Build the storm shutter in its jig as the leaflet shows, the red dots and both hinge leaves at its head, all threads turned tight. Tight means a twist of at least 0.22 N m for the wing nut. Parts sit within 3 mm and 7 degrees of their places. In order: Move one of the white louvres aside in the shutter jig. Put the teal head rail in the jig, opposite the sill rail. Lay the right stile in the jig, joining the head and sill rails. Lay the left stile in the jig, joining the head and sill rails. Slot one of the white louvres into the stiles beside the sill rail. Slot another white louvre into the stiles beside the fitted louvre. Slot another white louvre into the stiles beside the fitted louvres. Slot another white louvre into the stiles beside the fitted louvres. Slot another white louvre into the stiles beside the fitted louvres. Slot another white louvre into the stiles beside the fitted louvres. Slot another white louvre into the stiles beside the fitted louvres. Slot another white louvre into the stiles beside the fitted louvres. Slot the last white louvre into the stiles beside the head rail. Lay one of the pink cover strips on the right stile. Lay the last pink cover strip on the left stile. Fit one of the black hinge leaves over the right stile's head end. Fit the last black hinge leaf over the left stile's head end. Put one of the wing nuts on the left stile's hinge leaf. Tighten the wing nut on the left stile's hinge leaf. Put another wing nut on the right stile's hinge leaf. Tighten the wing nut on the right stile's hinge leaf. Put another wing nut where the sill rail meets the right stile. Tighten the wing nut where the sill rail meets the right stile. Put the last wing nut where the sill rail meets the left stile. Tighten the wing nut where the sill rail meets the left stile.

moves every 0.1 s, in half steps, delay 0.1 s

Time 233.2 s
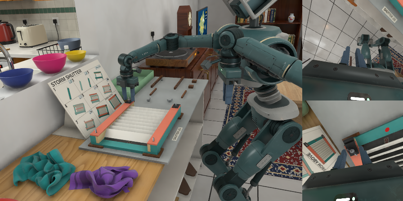C523 R462635571499600499586501449043e523570615 L560595459500600500500500600018e611568411

R501492503
R502486508500502500500
R507480527500506500500
R513478548500510500503
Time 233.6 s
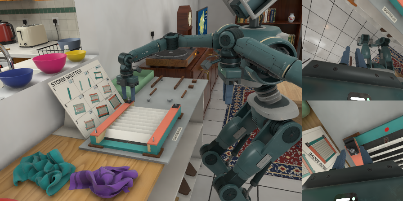C523 R463634572499600499585501448043e524569616 L560595459500600500500500600018e611568411

R520484575500516500500
R527490595500522500500
R529494606500524500500
R531496607499524497500
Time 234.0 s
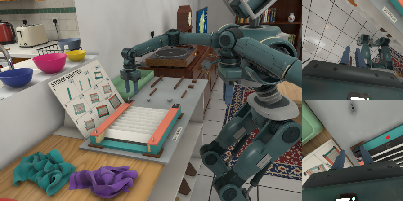C523 R467630586498600500579501439046e528566631 L560595459500600500500500600018e611568410

R530496609499524497500
R530496609500526500500e549488574
R530494609500524500500e552492569
R532494610501524498500e553496562
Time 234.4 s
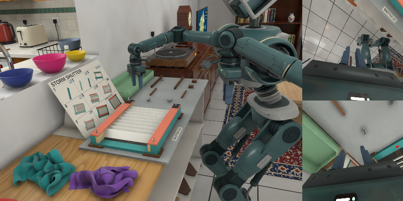C523 R473630609499600499567500425046e538565649 L560595459500600500500500600018e611568411

R530496609501524498500
R530496609500526500500
R530494609500526500500
R530494609501524498500
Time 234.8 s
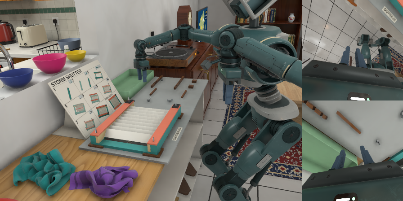C523 R479628633499600499552500414046e550565661 L560595459500600500500500600018e611568410

R530496609501524498500
R529496606500524500500
R529494604502524501500
R526494593502522501500
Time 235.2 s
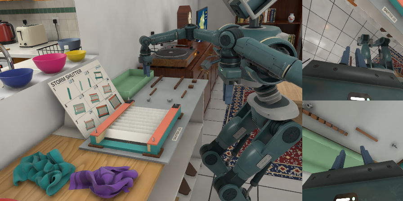C523 R486627656499600499536499407046e561566669 L560595459500600500500500600018e611568411

R520498568501516498500
R513500545501510498500
R505500522
hold
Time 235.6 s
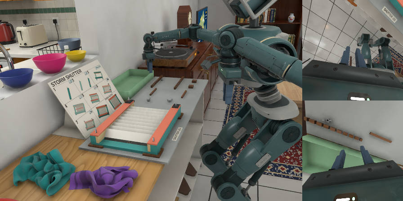C523 R490627671499600499524500403046e566567672 L560595459500600500500500600018e611568411

hold
hold
B498502500
B491509500
B483517500
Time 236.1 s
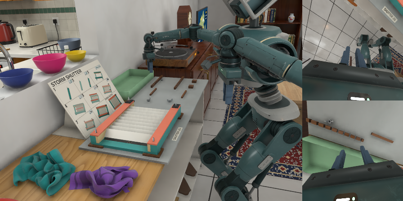C523 R491627671499600500523500403046e566567672 L561595459500600500500500600018e612568410

B477523500
B477524500
B481520499
B489511499
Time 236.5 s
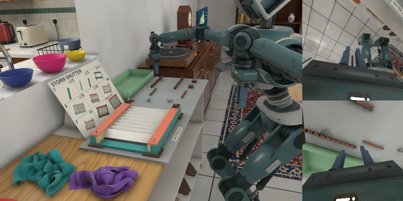C523 R501626663499600500523500403046e575567664 L571595450499600500500500600018e621568403

hold
hold
hold
hold
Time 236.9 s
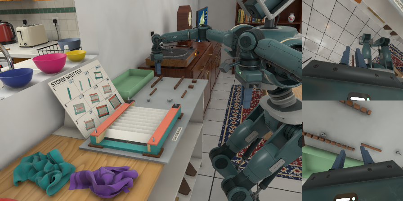C523 R502627662499600500523500403046e579567662 L572595449500600500500500600018e624568400

hold
hold
R503506514500504500500
R508512530500506500500
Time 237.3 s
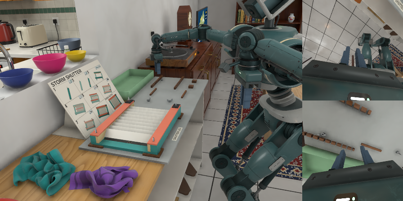C523 R502627662499600500523500403046e579567662 L572595449500600500500500600018e623568400

R515522556500512500500
R521530578500518500500
R527538595500522500500
R527540598500522500500
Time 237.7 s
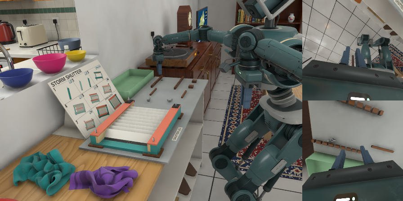C523 R506632675499600500513500401046e580569663 L572595449500600500500500600018e623568400

R525540590500520500500
R518538574502516501500
R512530547502510501500
R507520523500506500500
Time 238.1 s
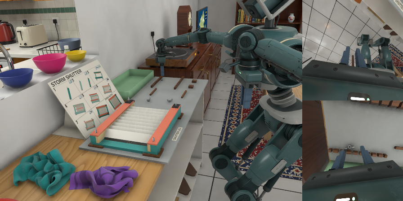C523 R510640692499600499499499400046e579572662 L572595449500600500500500600018e623568400

R502510508
hold
hold
hold
R500504500
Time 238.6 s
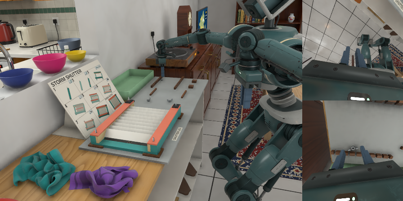C523 R511642694499600499498499400046e578573661 L572595449500600500500500600018e623568400

R498510499
R498520499500498500500
R498526499
R499528502
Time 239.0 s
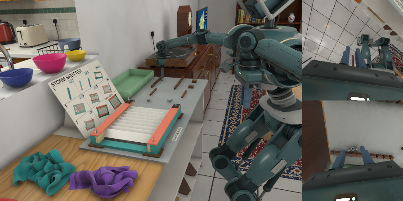C523 R511645694499600499498499400046e577574661 L572595449500600500500500600018e623568400

R500526500
R500520500
R498512499
R498506499
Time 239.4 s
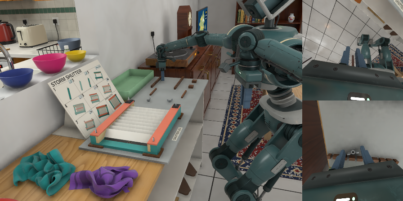C523 R510650694499600499498499400046e576576660 L572595449500600500500500600018e623568400

R500502500
hold
R502500501502500501460
R500500500502500501460
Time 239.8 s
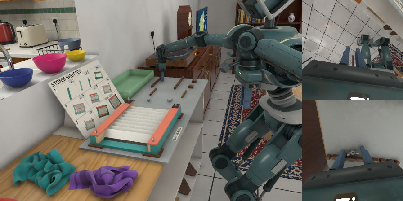C523 R510651694499600499498499400046e575576660 L572595449500600500500500600018e623568400

R500500500500500500460
R498500499500500500463
R500500500
hold
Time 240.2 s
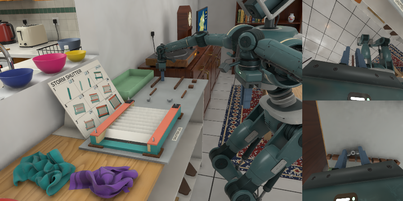C523 R510651694498600500498500400035e576576660 L572595449500600500500500600018e623568400

hold
hold
R500492496500498500500
R500486488500494500500
R502480469500486500500
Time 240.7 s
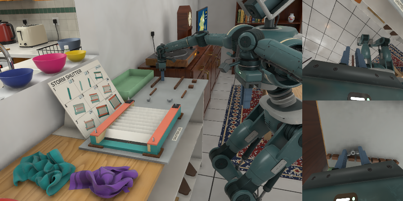C523 R510650693498600500499500400035e576576660 L572595449500600500500500600018e623568400

R504476446500476500500
R506476420498464499500
R508482402498456499500
R508484393500452500500
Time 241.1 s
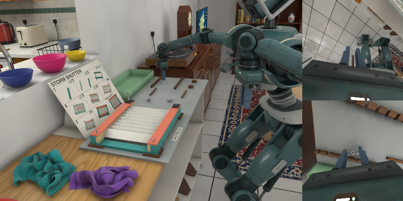C523 R511645680498600500520500402035e583573664 L572595449500600500500500600018e623568400

R509484391500450500500
R510486390498452499500e509490505
R509486389498452499500
R508486390498450499500
